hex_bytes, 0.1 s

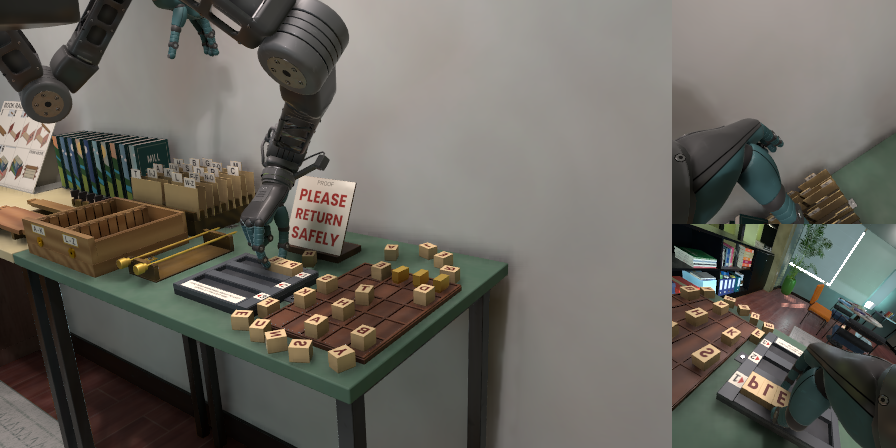R -139 394 1032, 10 99 -7, -62 0 -78, 14, tips 15 26 124, 15 67 125, 7 45 63, -10 43 56. L -321 24 1380, 0 100 0, -63 0 -78, 96, tips 15 12 123, 21 -106 124, 4 -106 125, -13 -107 122. Camera 1235, -2 31 95, 100 6 0

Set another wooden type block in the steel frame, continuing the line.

7FD7F6805800800800D2F7FD7E27FF7FE81E800800800800800800800800800800800800800000800800800800800800800800800800800800
